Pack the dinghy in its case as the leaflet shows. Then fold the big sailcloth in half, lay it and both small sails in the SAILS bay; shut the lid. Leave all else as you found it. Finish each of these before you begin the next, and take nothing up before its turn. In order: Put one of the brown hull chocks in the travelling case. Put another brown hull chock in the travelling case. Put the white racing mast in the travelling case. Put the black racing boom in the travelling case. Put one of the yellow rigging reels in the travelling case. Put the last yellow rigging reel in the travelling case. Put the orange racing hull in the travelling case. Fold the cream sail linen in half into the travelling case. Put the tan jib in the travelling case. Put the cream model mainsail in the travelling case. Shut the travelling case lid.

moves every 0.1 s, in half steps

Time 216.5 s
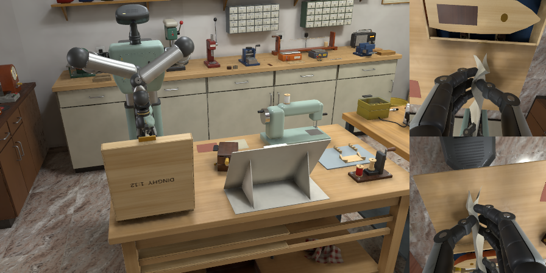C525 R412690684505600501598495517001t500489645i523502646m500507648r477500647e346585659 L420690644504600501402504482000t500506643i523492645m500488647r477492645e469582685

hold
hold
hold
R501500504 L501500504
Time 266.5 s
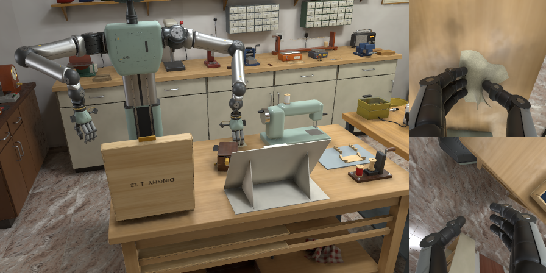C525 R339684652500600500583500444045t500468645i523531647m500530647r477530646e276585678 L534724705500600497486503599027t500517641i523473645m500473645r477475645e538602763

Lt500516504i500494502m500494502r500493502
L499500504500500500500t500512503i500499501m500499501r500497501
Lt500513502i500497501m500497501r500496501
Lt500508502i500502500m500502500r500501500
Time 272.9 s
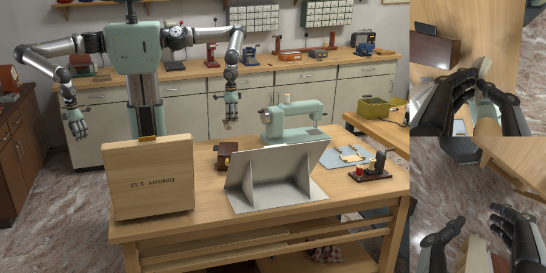C525 R326684660499600500575501434045t500468645i523531647m500530647r477530646e267585694 L526679690500600495498505600001t500506643i523492645m500488647r477491645e541580760

B498505433
B498505428
B498505426
B498506426
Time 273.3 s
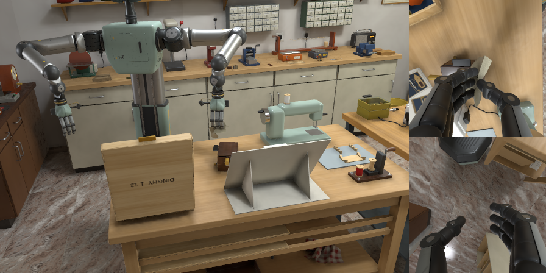C525 R304684681500600500557500418045t500468645i523531647m500530647r477530646e256585724 L505679661499600496523505597001t500506643i523492645m500488647r477491645e537580729

B498506427
B498505429
B498504435
B498504443
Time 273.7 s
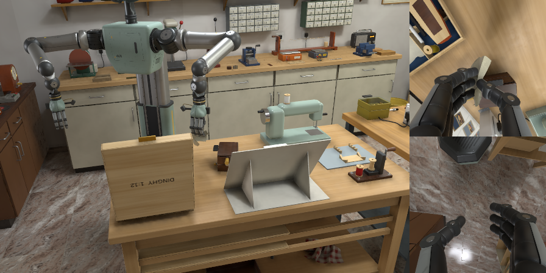C525 R291684700500600500541500409045t500468645i523531647m500530647r477530646e252585755 L485679643498600496540505591001t500506643i523492645m500488647r477491645e527580700

B499503452
B499502463
B499502474
B500501487
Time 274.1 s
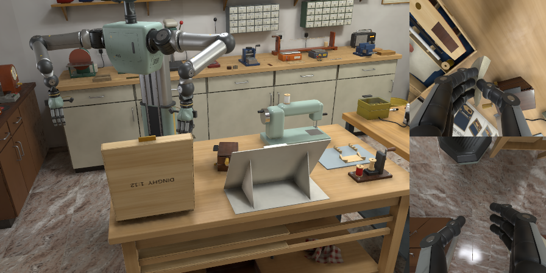C525 R284684714500600500529500404045t500468645i523531647m500530647r477530646e252585773 L469679633498600496551505586001t500506643i523492645m500488647r477491645e519580685

hold
hold
hold
hold
hold
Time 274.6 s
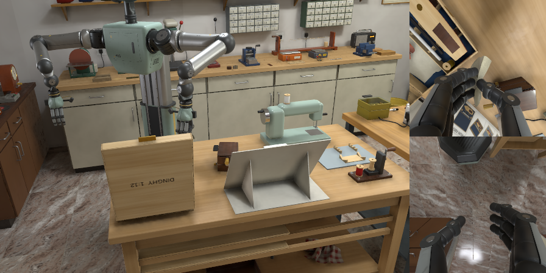C525 R284684714500600500529500404045t500468645i523531647m500530647r477530646e252585774 L469679633497600496551505586001t500507643i523492645m500488647r477491645e519580684

hold
L490504461497516499500
L478512417494532496500
L472516400493538495500
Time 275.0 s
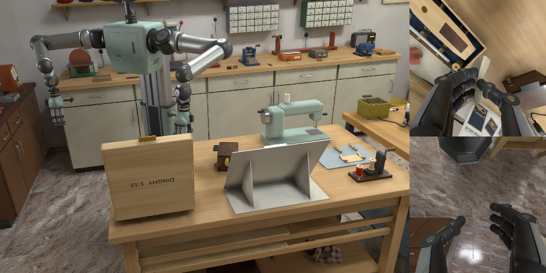C525 R284684714500600500529500404045t500468645i523531647m500530647r477530646e252585774 L467680624498600494561506579001t500507643i523492645m500488647r477491645e515586679

L472514400493538495500
L473512404495538494500
L473512408495538494500e435538440
L473514408493536495500e432524442
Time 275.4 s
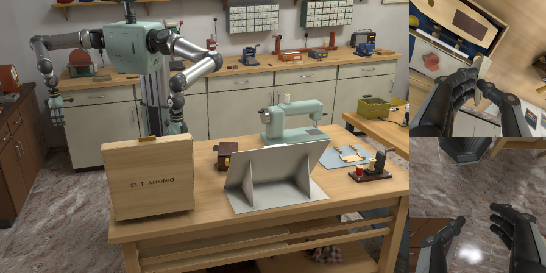C525 R284684713500600500529500404045t500468645i523531647m500530647r477530646e252585774 L461684600499600491584505554001t500507643i523492645m500488647r477491645e503597666

L475512403492536493500e426520444
L474514404492538493500
L474514404492538493500
L474522410494538492500
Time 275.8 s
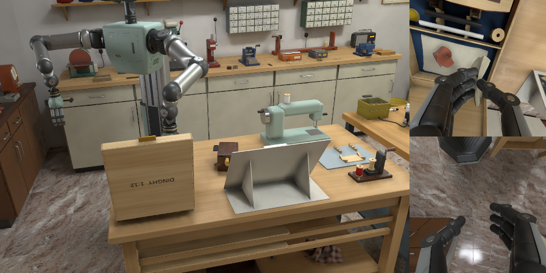C525 R284684713500600500529500404045t500468645i523531647m500530647r477530646e252585774 L455688578501599487596503528001t500507643i523492645m500488647r477491645e485601654

L478534422494536492500
L486548449495522494500
L495562476
L499568494
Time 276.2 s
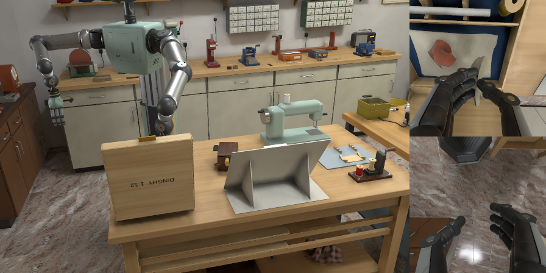C525 R284684713500600500529500404045t500468645i523531647m500530647r477530646e252585774 L452698568502599486599500515001t500507643i523492645m500488647r477491645e467605647

L501566502
L502558504
L501548506
L499540507
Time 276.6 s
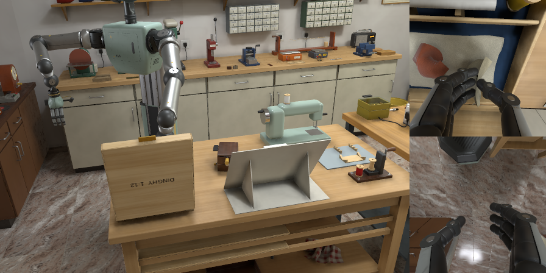C525 R284684713500600500529500404045t500468645i523531647m500530647r477530646e252585774 L452712568502599485599500515001t500507643i523492645m500488647r477491645e457611647

L498536510
L498528510m500504499r500501500
L501512506
Lt500498499
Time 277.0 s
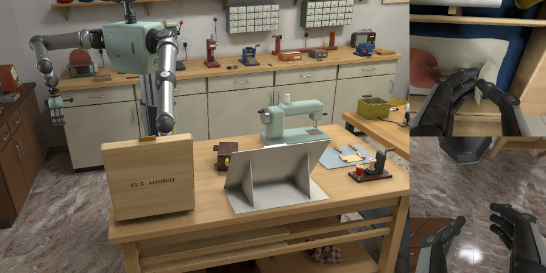C525 R284684714500600500529500404045t500468645i523531647m500530647r477530646e252585774 L452717568502599484599500515001t500507644i523492645m500489647r477491646e448614647

hold
hold
hold
hold
Lt500498499m500503499
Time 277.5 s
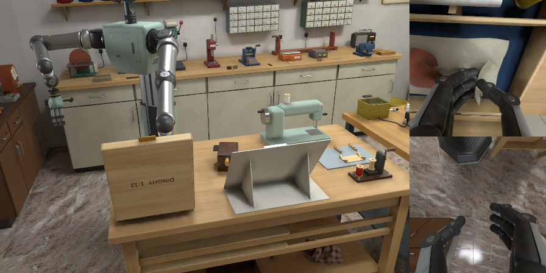C525 R284684714500600500529500404045t500468645i523531647m500530647r477530646e252585774 L452717568503599484599500515001t500507644i523492645m500489647r477491646e447614647

L501494511503498501500t500500499r500500501
L501482511t500506501i500495501m500499500r500496501e541486498
L500464509t500512501i500490501m500493499r500491500e577476498
L504458513t500517501i500487501m500489499r500488500e566474504
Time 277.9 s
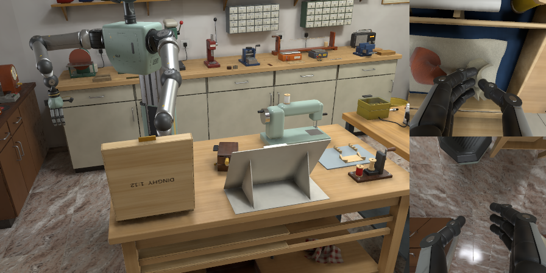C525 R284684713500600500529500404045t500468645i523531647m500530647r477530646e252585774 L452714569503599485599500516006t500511644i523488646m500487647r477488646e457611647

L500456509t500517501i500487501m500486500r500487500
L497458508500502500500t500515500i500487500m500487500r500487500
L496458506t500513500i500487500m500488500r500487500
L497458508t500512500i500488500m500488500r500487500
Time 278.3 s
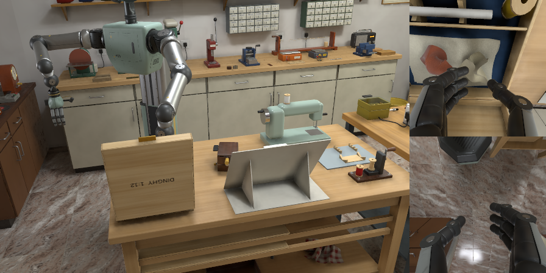C525 R284684714500600500529500404045t500468645i523531647m500530647r477530646e252585774 L452705570503599485599500515038t500529645i523473647m500473646r477473646e466606647

L499460507t500512500i500488500m500488500r500488500
L502460508t500513500i500488500m500488500r500488500
L501462506t500512500i500488500m500489500r500489500
L500476504
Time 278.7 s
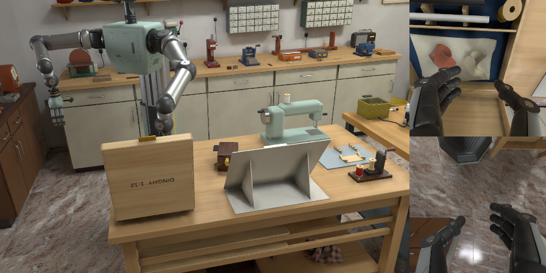C525 R284684714500600500529500404045t500468645i523531647m500530647r477530646e252585774 L452697571502599485599500515065t500542645i523459647m500459646r477459646e472603648

hold
L500498504m500498500r500498500
hold
hold
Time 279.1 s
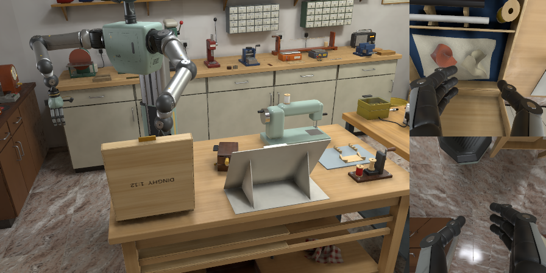C525 R284684713500600500529500404045t500468645i523531647m500530647r477530646e252585774 L452696571502599485599500515073t500546645i523455647m500455646r477455646e472602648

L493468503488518494500t500502500i500499500m500498500r500498500
L485438505476538487500t500503500i500497500m500497500r500497500
L483426506472544483500
L481428507473544480500i500498500
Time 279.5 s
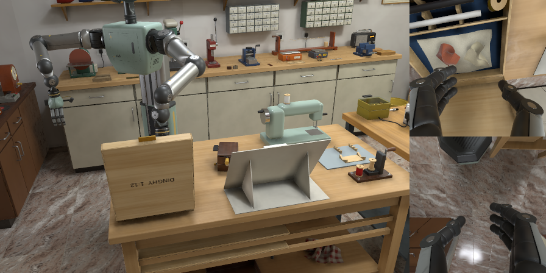C525 R284684714500600500529500404045t500468645i523531647m500530647r477530646e252585774 L449686571506595471599492493078t500548645i523453647m500453647r477453646e484598652

L480432505474544479500
L481434502475542476500
L484434499474540473500
L485434496474540470500
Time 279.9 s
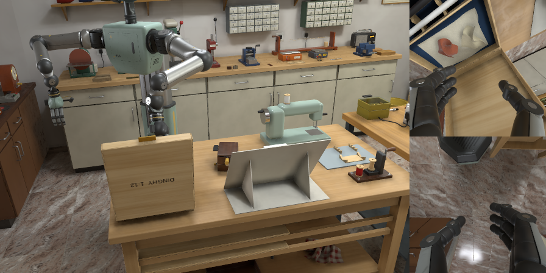C525 R284684714500600500529500404045t500468645i523531647m500530647r477530646e252585774 L446673571509588453591474468079t500549645i523452647m500452646r477452646e492593656

L485432492476538469500
L486430485478536468500
L488426470477532467500
L490424456477530467500
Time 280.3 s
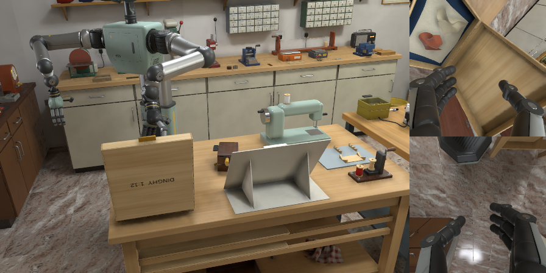C525 R284684714500600500529500404045t500468645i523531647m500530647r477530646e252585774 L442656566513573433566443451079t500549645i523452647m500452646r477452646e493590657

L491424449479528466500e487482491
L494426445480526463500e483480488
L493426444480524463500e484482485
L492428446480522463500
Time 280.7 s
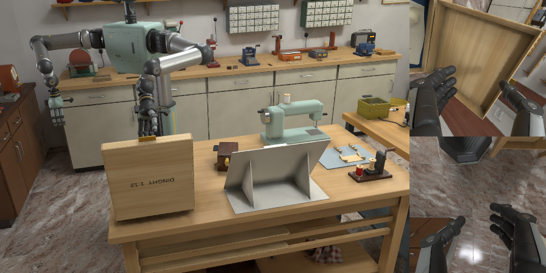C525 R284684714500600500529500404045t500468645i523531647m500530647r477530646e252585774 L441639553516558420537422450079t500549645i523452647m500452646r477452646e491585655

L494426445479522461500
L495432449482520462500
L497458470489510477500
L498484492
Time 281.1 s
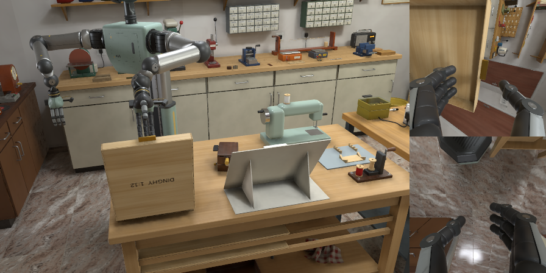C525 R284684713500600500529500404045t500468645i523531647m500530647r477530646e252585774 L439626542518544412510410457079t500549645i523452647m500452646r477452646e488583653

hold
hold
L507514468500502500500
L514528433
